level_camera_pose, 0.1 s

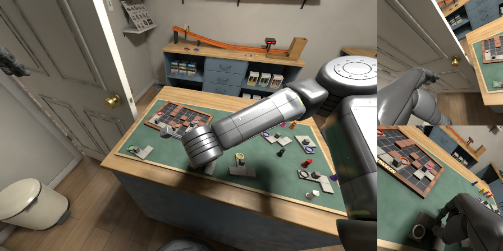R 62 428 277, 0 100 0, 44 0 90, 2, tips 15 34 124, 16 59 125, 7 43 71, -10 40 63, -21 40 57. L -372 140 258, 0 100 0, 14 0 -99, 96, tips 15 12 123, 21 -106 124, 4 -106 125, -13 -107 122, -28 -104 102. Base. Camera 1330, 1 70 71, 100 -1 0
R515607319500600500544500590002t500500500i500500500m500500500r500500500l500500500 L407535314500600500514500401096t500500500i500500500m500500500r500500500l500500500 B500500500

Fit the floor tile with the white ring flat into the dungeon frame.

R515604319500600500542500591000t501512496i502489496m500500497r500500498l500500498
